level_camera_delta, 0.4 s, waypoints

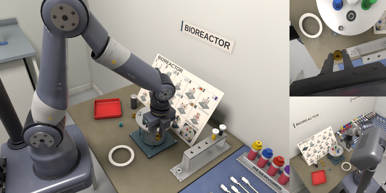R 60 601 550, -1 100 1, 84 1 55, 26. Base. Camera 772, 1 60 80, 100 -2 0

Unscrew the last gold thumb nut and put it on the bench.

R506548462499595500474
